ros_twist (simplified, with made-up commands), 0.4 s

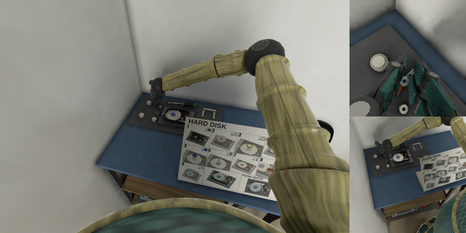R 941 4 52, 58 10 -81, 18 -98 1, 16. Base. Head -8 46. Camera 130 -11 702, 69 -9 -72, -13 -99 0

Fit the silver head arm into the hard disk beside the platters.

twist: {linear: {x: -0.102, y: -0.081, z: 0.073}, angular: {x: 0.00, y: -0.01, z: 0.16}}
gripper: {position: 0.008}
cmd_vel: {linear: {x: 0.000, y: 0.000}, angular: {z: 0.000}}
head: {pan: 0.00, tilt: 0.00}
